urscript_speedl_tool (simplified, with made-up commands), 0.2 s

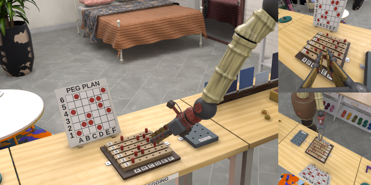R 27 746 1184, -63 67 39, 53 0 85, 11. Camera 851, -2 41 91, 100 5 0

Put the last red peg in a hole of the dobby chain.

speedl(in_tool([-0.047, -0.037, 0.046, 0.07, 0.03, -0.04]), a=5)
rq_move(255)
